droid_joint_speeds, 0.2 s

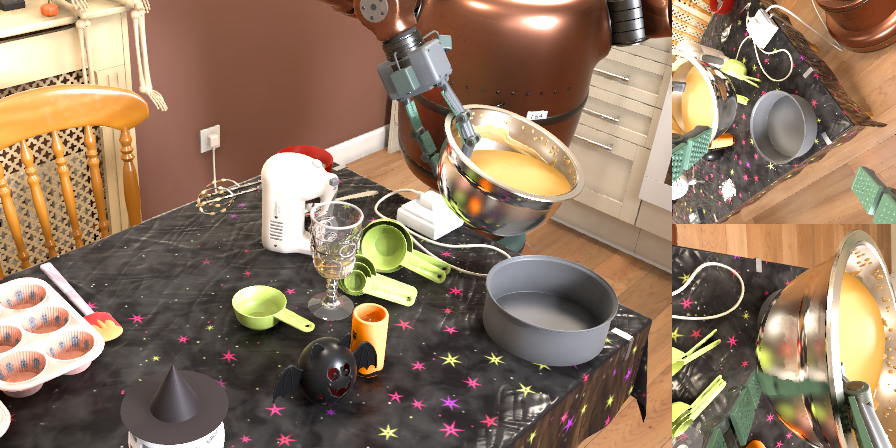R joints 109 87 -82 126 111 -54 92, 592 -168 259, 27 47 -84, 42 72 55, 53. L joints 110 73 -81 76 145 -88 20, 658 238 328, -11 -63 -77, 15 75 -64, 138. Torso joints 270. Camera 1807 -399 857, -86 4 -51, 1 100 6

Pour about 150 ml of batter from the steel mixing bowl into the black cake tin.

[-0.06, -0.20, -0.14, 0.01, -0.23, -0.14, 0.17, 0.69, 0.00, 0.00, 0.00, 0.00, 0.00, 0.00, 0.00, 0.00, 0.001]
